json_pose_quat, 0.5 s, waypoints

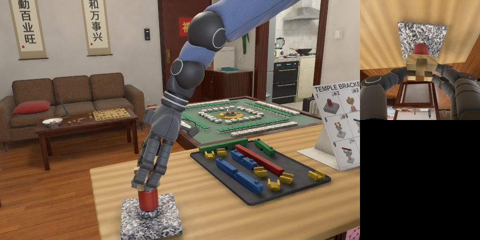R 576 525 132, 3 46 -89, -99 10 1, 52, tips 0 -38 176, 15 37 178, -15 37 178. Base. Camera -15 601 430, 92 -28 -27, -30 -95 -4
{"arm": {"position": [0.576, 0.525, 0.132], "rotation": [0.170, -0.650, 0.722, 0.163], "gripper": 0.052, "thumb": [0.000, -0.038, 0.176], "index": [0.015, 0.037, 0.178], "middle": [-0.015, 0.037, 0.178]}, "base": [0.000, 0.000, 0.000]}

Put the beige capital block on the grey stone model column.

{"arm": {"position": [0.576, 0.523, 0.136], "gripper": 0.064, "thumb": [0.000, -0.044, 0.176], "index": [0.015, 0.043, 0.178], "middle": [-0.015, 0.043, 0.178]}}
